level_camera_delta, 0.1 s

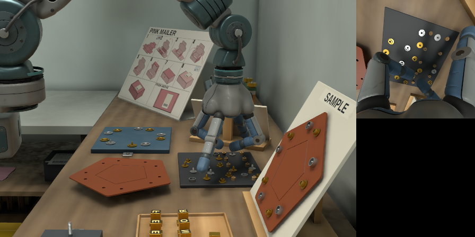R 102 318 893, 0 100 0, 89 0 -46, 13, tips 0 -16 127, 124 0 139, 0 16 128, -124 0 138. Base. Camera 358, 0 26 97, 100 0 0

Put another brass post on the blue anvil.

R515511490500515499499t500500500i499500500m500500500r500500500 B500500500
